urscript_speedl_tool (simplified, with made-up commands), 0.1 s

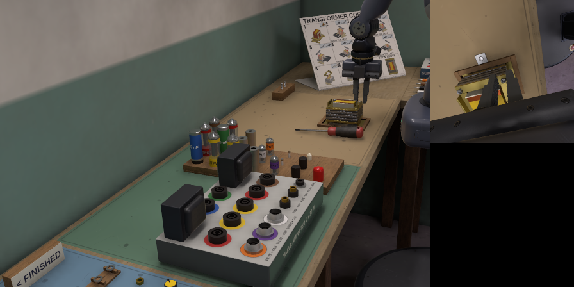R 427 455 1449, 0 100 0, 89 0 -46, 16. Base. Camera 1329, -2 37 93, 100 7 0

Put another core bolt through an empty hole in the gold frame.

speedl(in_tool([0.002, -0.004, -0.055, -0.02, 0.00, -0.05]), a=5)
rq_move(218)
set_base([0.000, 0.000, 0.00])
